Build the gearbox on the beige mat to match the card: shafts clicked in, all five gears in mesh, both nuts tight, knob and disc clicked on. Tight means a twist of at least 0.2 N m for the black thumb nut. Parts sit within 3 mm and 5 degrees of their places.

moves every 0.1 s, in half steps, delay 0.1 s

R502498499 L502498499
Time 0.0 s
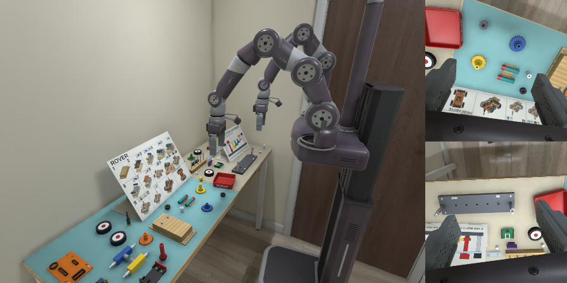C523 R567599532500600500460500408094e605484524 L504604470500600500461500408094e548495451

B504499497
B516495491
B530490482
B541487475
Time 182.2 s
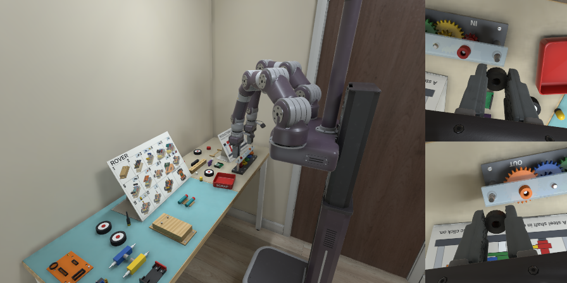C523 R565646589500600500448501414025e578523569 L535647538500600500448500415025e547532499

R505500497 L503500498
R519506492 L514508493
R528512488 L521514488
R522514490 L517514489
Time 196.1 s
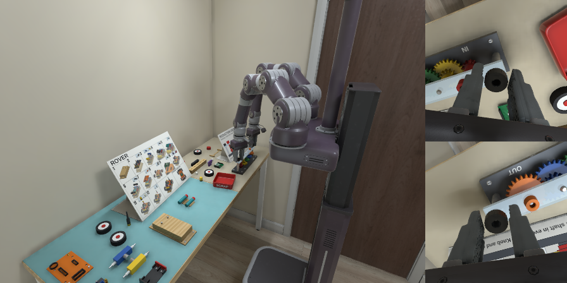C523 R569652588500600500437500423033e579527572 L538653537500600500418500443033e549536500

R501498497501390497500 L501498497502390499500
R501498497500390500500 L501498497502388499500
R501498497500390500500 L501498497500390500500
R502498499500390500500 L501498497500390500500
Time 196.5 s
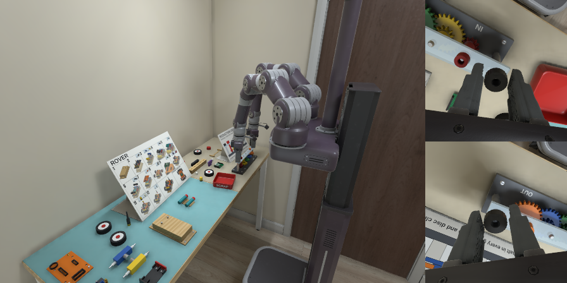C523 R569652588500600500514500401033e579527572 L538653537500600501487501401033e548536500

R501498497500390500500 L501498497501390502500
R501496497500390500500 L501498497500390500500
R501496497502390499500 L501498497500390500500
R501498497502390499500 L501498497500390500500
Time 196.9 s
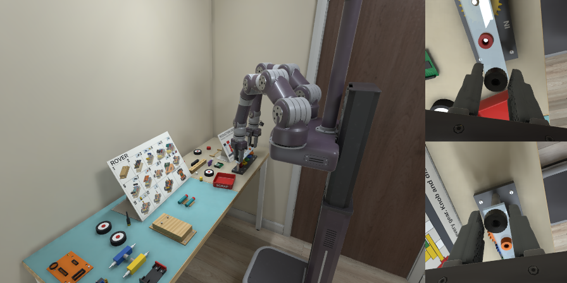C523 R569652588500600500583500445033e579527573 L538653537500600500565500424033e548536500

R501498497500390500500 L501498497501390502500
R502498499500398500500 L501498497501398502500
R502498499500436500500 L502498499500436500500
hold
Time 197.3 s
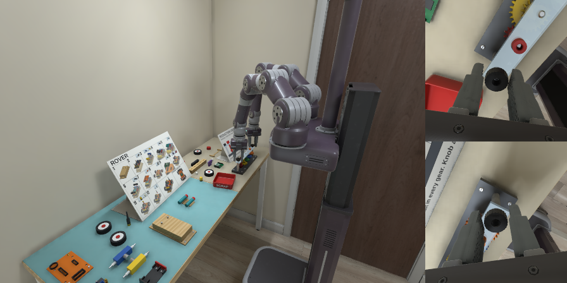C523 R569652588500600501598500522033e578527573 L538653536500600500600500494033e549536500

hold
R501498497500500500467 L501498497500500500467
hold
hold
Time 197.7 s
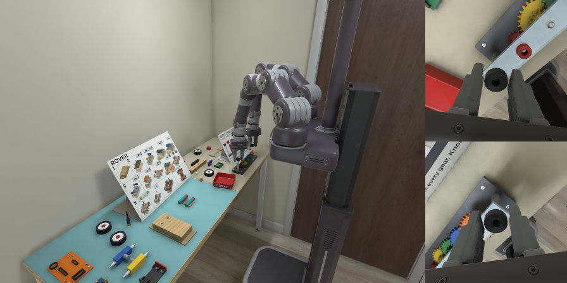C523 R569652588500600500595500532032e578527573 L538653537500600500600500504028e549536500

hold
hold
hold
R501498497501546502500 L501500497501546502500
R501498497501594502500 L501500497500592500500
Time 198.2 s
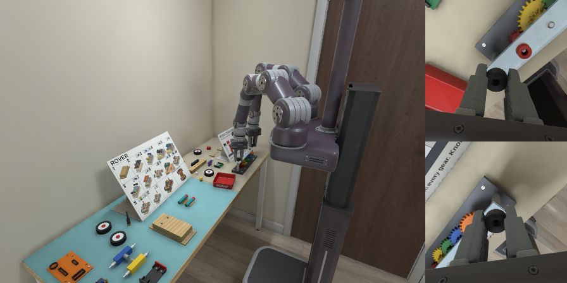C523 R569652588500600500595500532024e578527573 L538653537500600500600500504024e549536500

R501498497500612500500 L501500497500610500500
R501498497500610500500 L501500497502612499500
R501498497500610500500 L501500497500612500500
R501498497501610502500 L501500497500610500500
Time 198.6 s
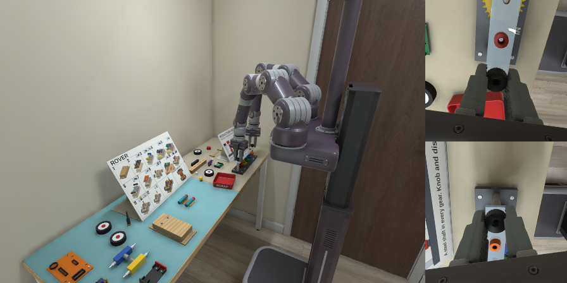C523 R569652588500600500586500448024e578527573 L538653537500600500568500427024e549536500

R501498497501610502500 L501500497500610500500
R501498497501612502500 L501500497500612500500
R501498497501610502500 L501500497500610500500
R501498497501612502500 L501500497500610500500
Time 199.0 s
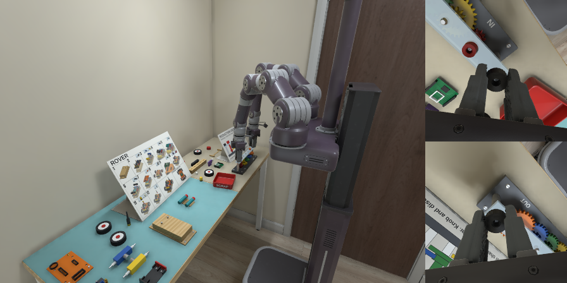C523 R569652588500600500530500405024e578527573 L538653537500600500503500400024e549536500

R501498497501610502500 L501500497500610500500
R501498497501606502500 L501500497500608500500
R501498497500580500500 L501500497500580500500
R501498497500552500500 L501500497500552500500
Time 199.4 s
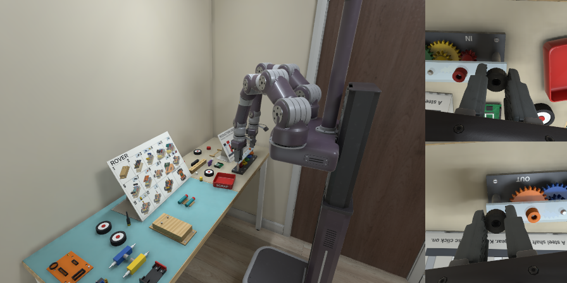C523 R569652588500600500451500413024e579527573 L538653537500600501428500430024e549536500

R502498496500540500500 L501500497500540500500
R502498496500536500500 L501500497500536500500
R501498497502536499500 L501500497500536500500
R501498497502536499500 L501500497500536500500
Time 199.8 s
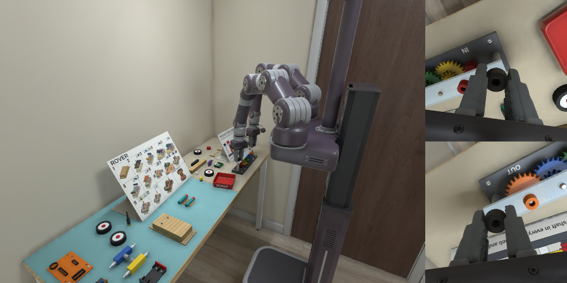C523 R569652588500600500424500435024e579527573 L538653537500600501409500459024e549536500

R501498497500536500500 L501500497500536500500
R502498496500536500500 L501500497500536500500
R502498496500536500500 L501500497500536500500
R501498497500536500500 L501500497500536500500
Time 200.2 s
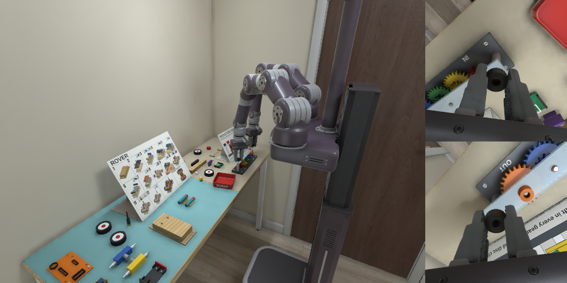C523 R569652588500600500408500461024e579527573 L538653537500600501401500489024e548536500

R501498497500536500500 L501500497500536500500
R501498497500542500500 L501500497500540500500
R501498497500568500500 L501500497500566500500
R501498497501590502500 L501500497500590500500
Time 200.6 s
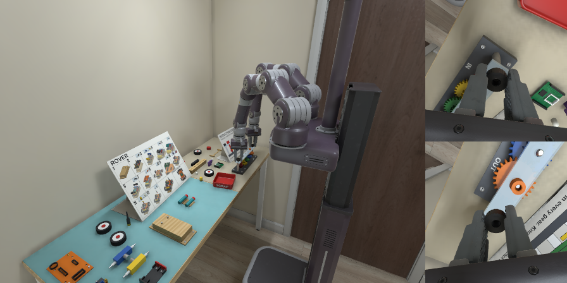C523 R569652588500600500401500486024e579527573 L538653537500600501401500514024e548536500

R501498497503578501500 L501500497500578500500
R501498497500552500500 L501500497500552500500
R501498497500538500500 L501500497500538500500
R501498497500536500500 L501500497500536500500
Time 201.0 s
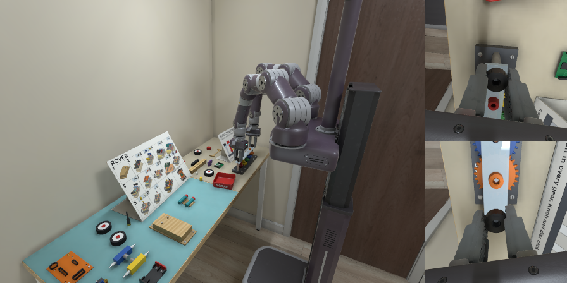C523 R569652588500600500408500539024e579527572 L538653537500600501422500563024e548536500

R501498497501538502500 L501500497500536500500
R501498497501536502500 L501500497500536500500
R501498497500536500500 L501500497500536500500
R501498497500536500500 L501500497500536500500
